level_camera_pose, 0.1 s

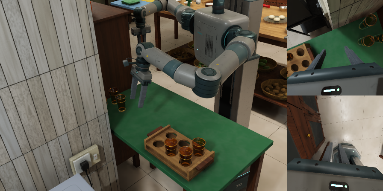R -60 781 1903, 0 100 0, 91 0 42, 22. L -84 751 1178, -23 97 -12, -46 0 89, 79. Base. Camera 1648, -3 52 85, 100 7 0
R485695726500600500591500542022 L479688545477597488454500589079 B500500500

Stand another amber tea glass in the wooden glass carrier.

L472688557478597486447500585079
